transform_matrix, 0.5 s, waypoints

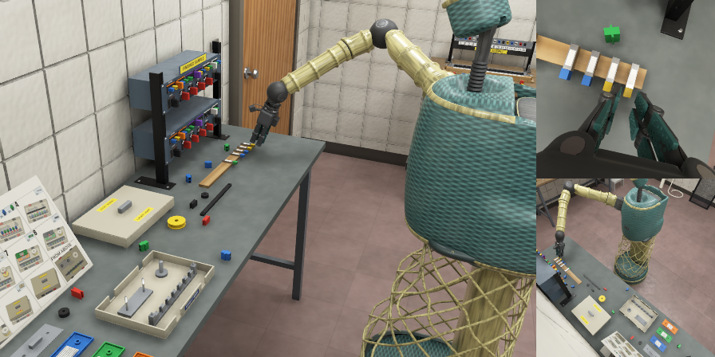R 845 -340 933, 33 0 -94, 0 -100 0, 25. Base. Camera 83 1638 1851, 30 -83 -46, -93 -35 4
matrix: 0.943 0.003 0.334 0.845 0.005 -1.000 -0.004 -0.340 0.334 0.005 -0.943 0.933; gripper: 0.025
base: 0.000 0.000 0.000

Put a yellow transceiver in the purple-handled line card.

matrix: 0.942 -0.004 0.335 0.850 -0.002 -1.000 -0.005 -0.342 0.335 0.004 -0.942 0.908
